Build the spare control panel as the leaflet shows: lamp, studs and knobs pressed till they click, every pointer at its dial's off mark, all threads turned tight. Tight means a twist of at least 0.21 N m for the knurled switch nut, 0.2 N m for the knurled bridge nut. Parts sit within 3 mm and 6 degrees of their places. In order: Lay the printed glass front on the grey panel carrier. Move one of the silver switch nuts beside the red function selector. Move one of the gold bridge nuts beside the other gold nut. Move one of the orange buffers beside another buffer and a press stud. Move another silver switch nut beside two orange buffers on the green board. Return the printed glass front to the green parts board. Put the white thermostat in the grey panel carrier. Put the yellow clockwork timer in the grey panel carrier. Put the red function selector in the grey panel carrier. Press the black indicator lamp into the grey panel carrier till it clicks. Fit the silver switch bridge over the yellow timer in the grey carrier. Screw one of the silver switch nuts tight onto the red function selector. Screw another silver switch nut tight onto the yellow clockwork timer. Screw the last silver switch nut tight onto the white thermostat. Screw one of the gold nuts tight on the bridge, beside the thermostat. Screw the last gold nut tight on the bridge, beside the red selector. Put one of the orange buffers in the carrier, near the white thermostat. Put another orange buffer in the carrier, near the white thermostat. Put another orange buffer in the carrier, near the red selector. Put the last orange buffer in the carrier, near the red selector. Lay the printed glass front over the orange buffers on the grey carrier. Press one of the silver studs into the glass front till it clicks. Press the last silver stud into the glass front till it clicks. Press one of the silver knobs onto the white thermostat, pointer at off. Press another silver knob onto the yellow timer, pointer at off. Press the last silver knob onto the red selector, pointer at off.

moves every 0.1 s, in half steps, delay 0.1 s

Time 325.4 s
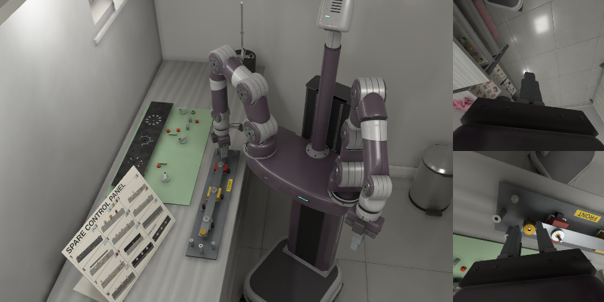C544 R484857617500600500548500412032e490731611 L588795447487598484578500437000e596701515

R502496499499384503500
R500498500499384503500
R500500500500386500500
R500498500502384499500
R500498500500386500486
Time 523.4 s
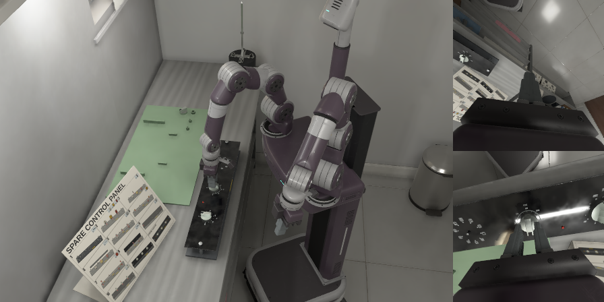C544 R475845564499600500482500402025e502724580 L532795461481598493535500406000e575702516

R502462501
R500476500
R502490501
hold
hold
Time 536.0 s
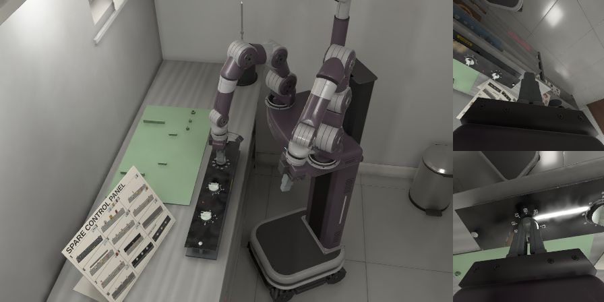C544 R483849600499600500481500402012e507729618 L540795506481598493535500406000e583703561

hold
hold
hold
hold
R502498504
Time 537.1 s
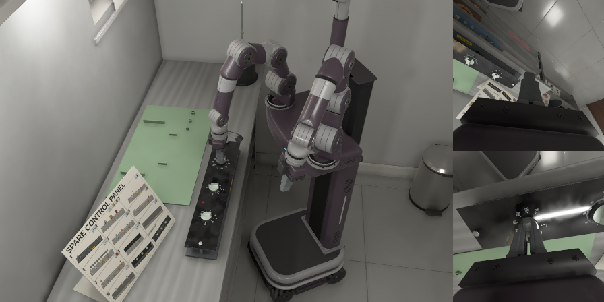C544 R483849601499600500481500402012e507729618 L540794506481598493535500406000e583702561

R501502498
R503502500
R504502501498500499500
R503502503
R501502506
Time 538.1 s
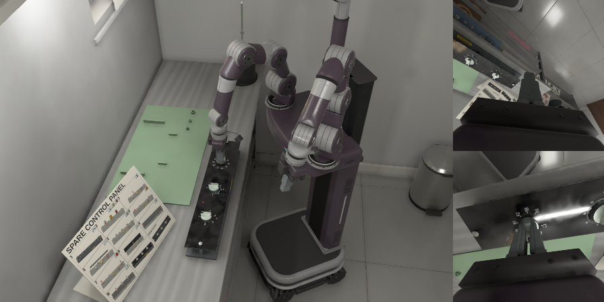C544 R483849601500600500481500402012e507729618 L540794506481598493535500406000e583702561

R500500500
R501500498
hold
hold
R502500501
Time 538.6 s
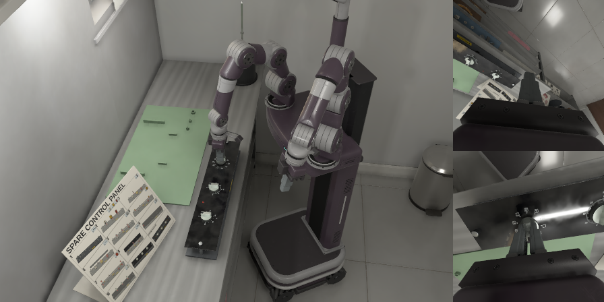C544 R483849601500600500481500402012e507729618 L540794506481598493535500406000e583702561

hold
R503502500
hold
R503504500
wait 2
R502504501
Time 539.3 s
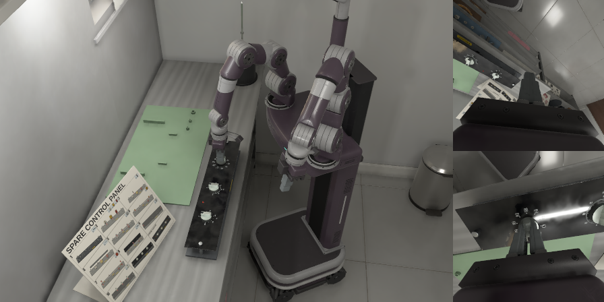C544 R483849600499600500481500402012e507729618 L540794506481598493535500406000e583702561

R503504503
R504504501
R503504500
R501504498
hold
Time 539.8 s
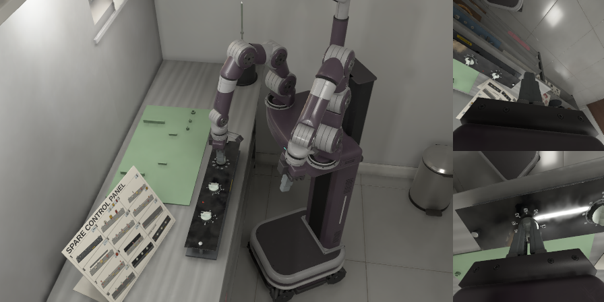C544 R483849600499600500481500402012e507729618 L540794506481598493535500406000e583702561

R499504502
hold
R496504502
R497504503
R498504506
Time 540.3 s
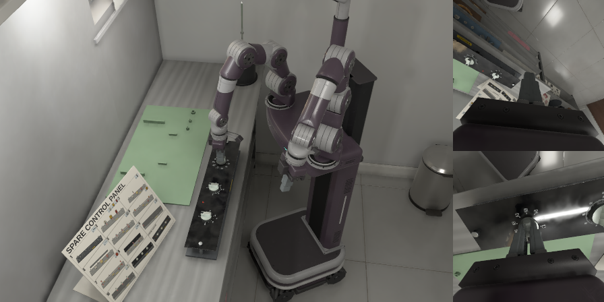C544 R483849600500600500481500402012e507729618 L540795506480598493535500406000e583702561

hold
R502504504
R505504504
hold
R506504502
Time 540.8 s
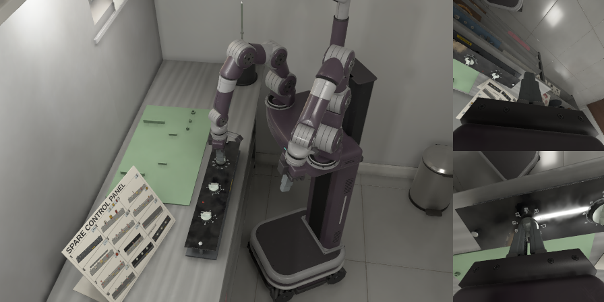C544 R483849601499600499481499402012e507729619 L540795506481598493535500406000e583702561

R507504501
R508504499
R507504498
R503504497
R498504499
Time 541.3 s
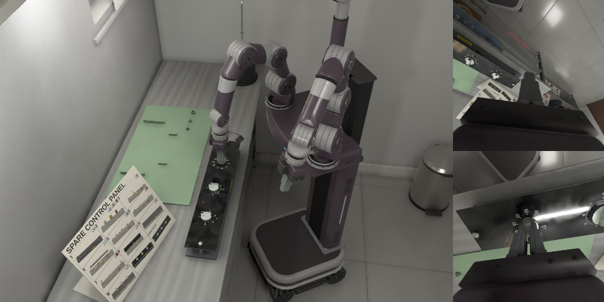C544 R484849600499600500481500402012e508729618 L540794506481598493535500406000e583702561

R496504499
R494504498
R491504498
R490504500
hold
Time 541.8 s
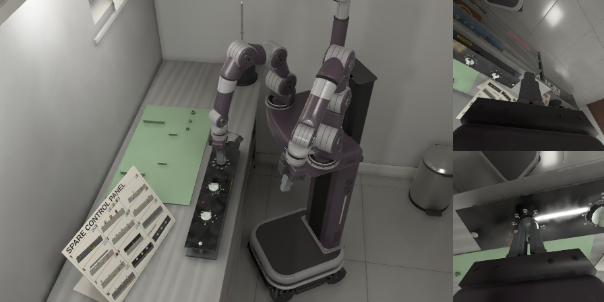C544 R483849600500600500481500402012e507730618 L540794506480598493535500406000e583702561

R496504505
R500502503
hold
R502502501
R502504501
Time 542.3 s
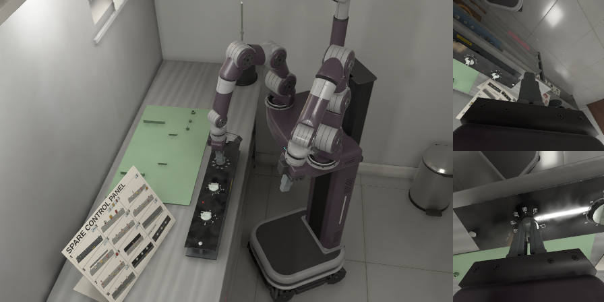C544 R482850600500600500481500402012e506730618 L540794506481598493535500406000e583702561

R502506501
R502506501
R502506501
R502506501
R502508501501500498500
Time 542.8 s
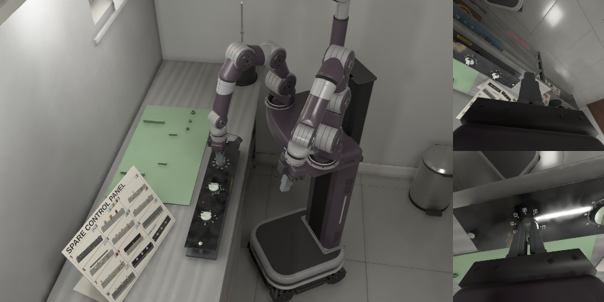C544 R482851600500600500481500402012e506731617 L540794506481598493535500406000e583702561

hold
hold
hold
R500506503498500499500
hold
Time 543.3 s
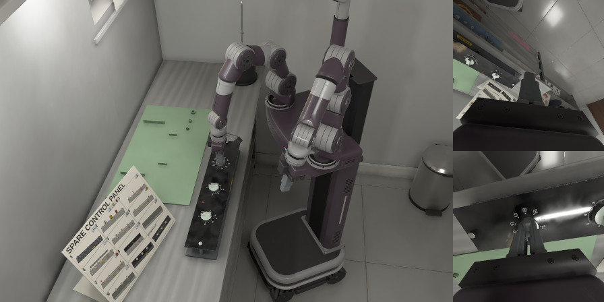C544 R482851600500600500481500402012e506731618 L540794506481598493535500406000e583702561

R500500500
R500500500502500501500
hold
hold
hold
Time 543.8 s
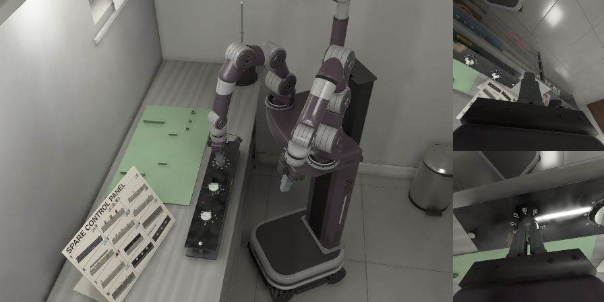C544 R482851600500600500481500402012e506731617 L540794506481598493535500406000e583702561

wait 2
R499500502500500503500
R499504502
R499508502
R499512502
R499500502
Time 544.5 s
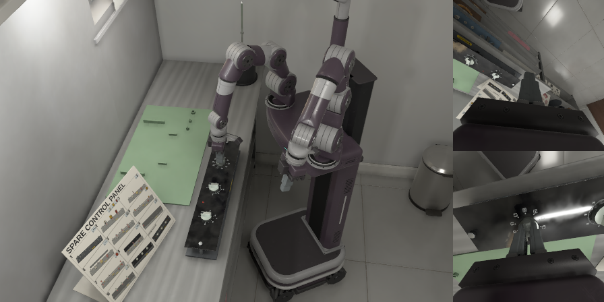C544 R482851600499600500481500402012e506731617 L541794506480598493535500406000e583702561

hold
hold
hold
hold
hold
R499498502500500503513 L502498501500500500540
